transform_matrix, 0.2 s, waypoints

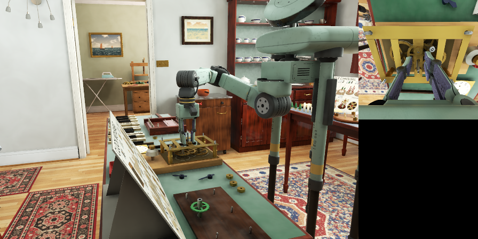R 578 -58 104, 0 0 -100, 100 5 0, 29. Base. Camera 865 943 415, -24 -95 -22, -97 25 -2
matrix: -0.048 0.999 -0.003 0.578 0.999 0.048 -0.002 -0.058 -0.002 -0.003 -1.000 0.104; gripper: 0.029
base: 0.000 0.000 0.000

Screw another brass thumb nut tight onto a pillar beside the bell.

matrix: -0.057 0.998 -0.003 0.576 0.998 0.057 -0.003 -0.050 -0.002 -0.003 -1.000 0.133
